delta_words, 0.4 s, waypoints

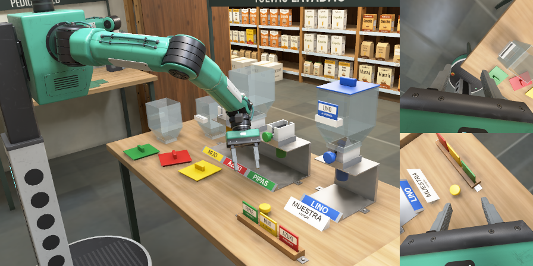R 110 573 1145, 4 80 -60, -100 0 -7, 60. L -438 350 1922, 0 100 1, 86 1 -50, 60. Base. Camera 710, -3 36 93, 100 8 0

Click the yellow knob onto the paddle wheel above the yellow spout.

R right 44 down 81 near 73 tipnear 7 ccw 8 tipright 1 L right 0 tipaway 0 B500500500
